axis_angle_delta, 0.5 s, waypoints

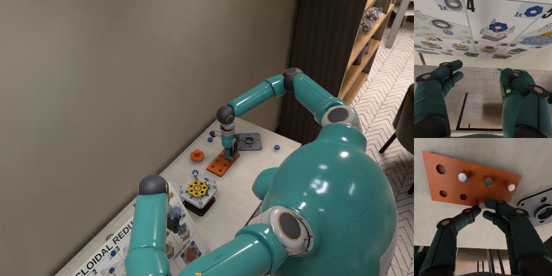R 419 -212 40, -9 -8 -99, 26 -96 6, 4, tips 0 -12 145, 12 11 147, -12 7 146. L 313 322 219, -1 0 -100, 0 -100 0, 73, tips 0 46 146, 12 -44 147, -12 -45 147. Base. Camera -83 642 1082, 43 -59 -69, -82 -58 -2

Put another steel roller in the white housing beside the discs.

right position: 0.0 1.6 5.0; gripper: 0.0; thumb: 0.0 0.3 -0.1; index: 0.0 -0.3 -0.1; middle: 0.0 -0.1 0.0
left position: 0.0 0.0 0.0; gripper: 7.3; thumb: 0.0 0.0 0.0; index: 0.0 0.0 0.0; middle: 0.0 0.0 0.0
base: 0.0 0.0 0.0
